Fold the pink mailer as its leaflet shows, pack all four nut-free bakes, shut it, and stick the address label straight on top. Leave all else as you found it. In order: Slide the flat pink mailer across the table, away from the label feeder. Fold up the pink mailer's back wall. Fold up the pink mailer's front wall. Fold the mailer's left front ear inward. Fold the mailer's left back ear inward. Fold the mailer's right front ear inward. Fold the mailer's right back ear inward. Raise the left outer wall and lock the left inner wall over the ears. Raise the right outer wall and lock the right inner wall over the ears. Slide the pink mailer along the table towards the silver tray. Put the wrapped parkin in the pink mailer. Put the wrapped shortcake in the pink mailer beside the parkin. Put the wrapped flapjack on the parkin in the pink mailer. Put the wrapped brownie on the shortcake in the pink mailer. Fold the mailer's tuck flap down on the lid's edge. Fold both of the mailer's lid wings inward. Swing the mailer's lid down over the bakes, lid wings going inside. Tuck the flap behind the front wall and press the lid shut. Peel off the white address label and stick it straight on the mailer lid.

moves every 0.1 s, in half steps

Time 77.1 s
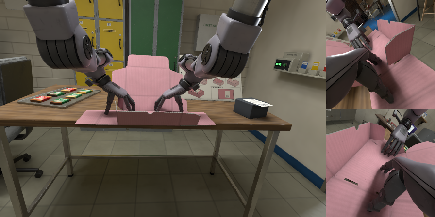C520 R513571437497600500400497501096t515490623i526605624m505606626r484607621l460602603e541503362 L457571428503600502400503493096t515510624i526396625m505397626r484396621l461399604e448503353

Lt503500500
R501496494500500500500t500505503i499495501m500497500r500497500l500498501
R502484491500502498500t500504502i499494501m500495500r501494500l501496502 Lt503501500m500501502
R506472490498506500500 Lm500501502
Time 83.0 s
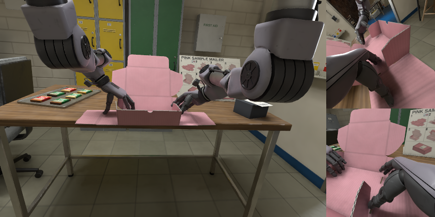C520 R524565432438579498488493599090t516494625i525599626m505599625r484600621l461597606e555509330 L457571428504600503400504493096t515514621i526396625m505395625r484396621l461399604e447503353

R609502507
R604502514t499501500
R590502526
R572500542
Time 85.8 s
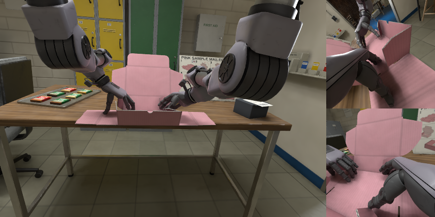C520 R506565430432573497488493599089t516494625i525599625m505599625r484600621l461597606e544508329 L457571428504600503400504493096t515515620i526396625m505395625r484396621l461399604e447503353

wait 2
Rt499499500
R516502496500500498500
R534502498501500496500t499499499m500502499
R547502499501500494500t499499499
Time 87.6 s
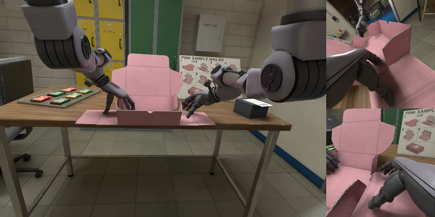C520 R534565433438578498487493599090t515495625i525599626m505599625r484600621l461597606e566508331 L457571428504600503400504493096t515515621i526396625m505395625r484396621l461399604e447503353

R528502497
L500530482
hold
hold
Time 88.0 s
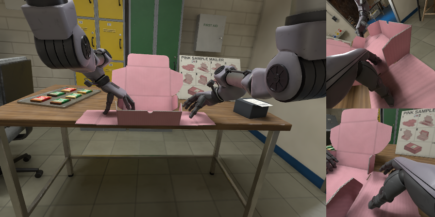C520 R536565434438578498487493599090t515495625i525599626m505599625r484600621l461597606e569508332 L457571428504600503400504493096t515515621i526396625m505395625r484396621l461399604e447503353

R501504514505488505500
R500510543512468516500
R499510564517458521500
R496506569517460521500
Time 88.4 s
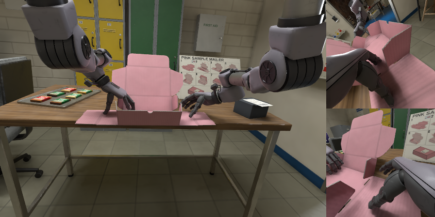C520 R534566443431572491468481593090t515494625i525599626m505599625r484600621l461597606e573506347 L457571428504600503400504493096t515515621i526396625m505396625r484396621l461399604e447503353

R484504555514468517500
R477502542511476512500
R469504524506484507500
R465504506
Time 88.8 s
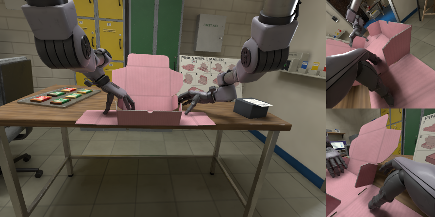C520 R528566452427567485456472585090t515494625i525599626m505600625r484600621l461597606e570500370 L457571428504600503400504493096t515515621i526396625m505395625r484396621l461399604e447503353

R471506489
R480506478500500500500 Lt499499500
R493506471
R496506464i500499500
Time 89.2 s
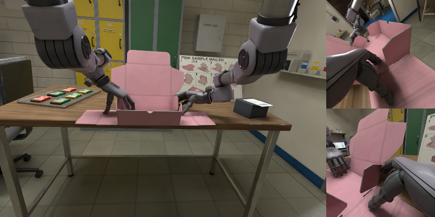C520 R524567449428567484456472585089t515495625i525600625m505600625r484600621l461597606e568501368 L457571428504600502400504493096t514514621i526396625m505395625r484396621l461399604e447503353

R499508463t500499499
R500512467
R502512475t499497499
hold
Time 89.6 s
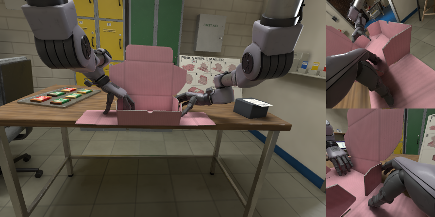C520 R524567445427567484456472585087t517498625i525600625m505600625r484600621l461597606e568503362 L457571428504600502400504493096t514514621i526396625m505395625r484396621l461399604e447503353

Rt497494499i500498501
hold
Rt496493498i500497501
R503512485t496492498
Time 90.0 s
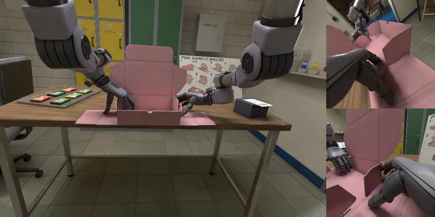C520 R524567445427567484456472585087t517498625i525600626m505600625r484600621l461597606e568503362 L457571428504600502400504493096t514514621i526396625m505395625r484396621l461399604e447503353

R502516483t496491497
R504518481t495491497i500498500 Lt500500501
R503520479t494490497
R503520477
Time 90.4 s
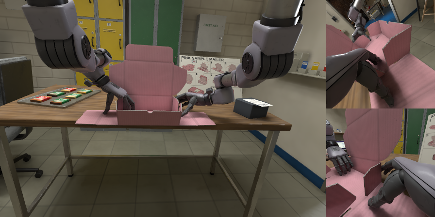C520 R524567445428567484456473585086t518498625i525599625m505600625r484600621l461597606e568503362 L457571428504600502400504493096t515515621i526396625m505396625r484396621l461399604e447503353

R502520475t493488497 Lt500499500
Rt492487497 Lt500499500m500503502
Rt491486496
Rt490485496 Lt500500501
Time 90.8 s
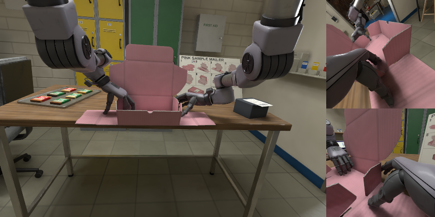C520 R524567445428567484456473585086t518499625i525599625m505600625r484600621l461597606e568503362 L457571428504600502400504493096t515515621i526396625m505396625r484396621l461399604e447503353

Rt490484495 Lt500500501
Rt489484495 Lt500499500
R500520475502500501500
R500520475504496501500t489484495
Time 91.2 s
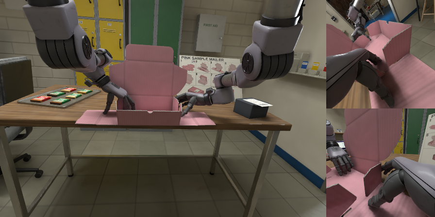C520 R524567445427567484456473585086t517498625i525599625m505600625r484600621l461597606e568503362 L457571428504600502400504493096t515515621i526396625m505396625r484396621l461399604e447503353

R500520475506494501500t488484495 Lm500502503
R500520475509494502500
Rt487484494
R502522475t487483493 Lm500502504
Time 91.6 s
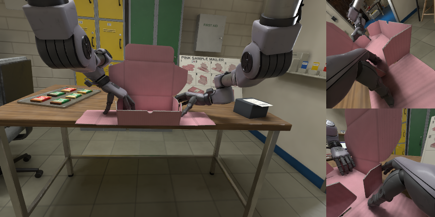C520 R524567445428567483453470583086t518498625i525598625m505600625r484600621l461597606e568503363 L457571428504600502400504493096t515515621i526396625m505396625r484396621l461399604e447503353

R502522475504498499500t486482493
hold
Rt485482493
Ri500500501 Lt500496501m500501502r500501500
Rt484481492 L501512479496498509500t500491503i500504501m500504501r500505500l501503502
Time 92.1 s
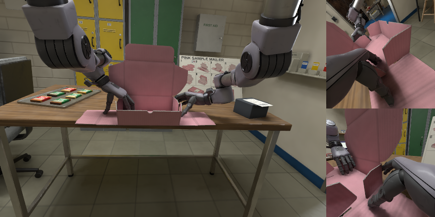C520 R524567445428567483452470583087t517497625i525599626m505600625r484600621l461597606e568503363 L457571428504600502400504493096t515514621i526396625m505395626r484396621l461399604e447503353

R504522474 L499488480495498505500t500487503i499507500m500507500r501508500l501505503
Ri500499500 L497468478496498501500t500485502i499510500m500511499r501510500l502508504
R503520477t484480491 L492452483501496496500t501492500i499510499m500509499r501510500l502509504
Ri500499499 L480446476504490489500t500496500i500504500m500509500r501506500l501504502
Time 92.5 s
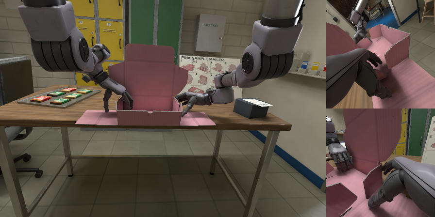C520 R524567444428567483453470583087t517497625i525599626m505600625r484600621l461597606e568503363 L456565426505600502400505492078t515499624i525408625m505405625r485407621l462407608e446505349

Rt484481491 L473438463508484482500t500496500i500504500m500505500r500504500l501504501
Rt484482492 L460430446510478475500m500501500
Rt484484493 L452420435513474470500t501481500i499511500m500503500
R506520480t485486493 L448432430514472466500t500499500i500501500m500502500
